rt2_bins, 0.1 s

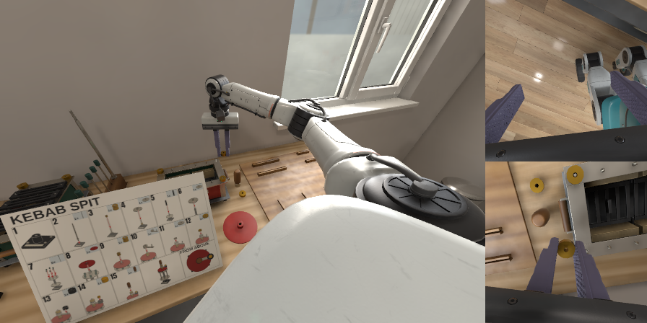R 528 -458 177, 0 0 -100, 78 62 0, 23. L 248 279 365, 0 0 -100, 0 -100 0, 128. Base. Head -52 38. Camera 123 -68 561, 49 -62 -61, -79 -61 0

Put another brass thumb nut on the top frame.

0 135 128 128 128 128 139 255 128 128 128 128 128 128 0 128 128 128 128 128
